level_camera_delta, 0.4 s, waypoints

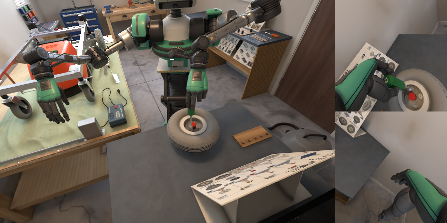R -448 409 471, 0 100 0, 39 0 -92, 95, tips 15 -8 124, 21 102 126, 4 102 125, -12 103 122, -27 100 104. L 68 422 488, -1 100 0, 18 1 98, 24, tips 16 -26 124, 24 -65 125, 7 -65 125, -10 -43 56, -22 -42 51. Base. Camera 690, -5 69 73, 100 7 0

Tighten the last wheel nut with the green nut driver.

R500500500500500500501t500499500i500501499m500500500l500501499 L501495498500485500485t501484496i498509497m500507497r500500500l501501501 B500500500
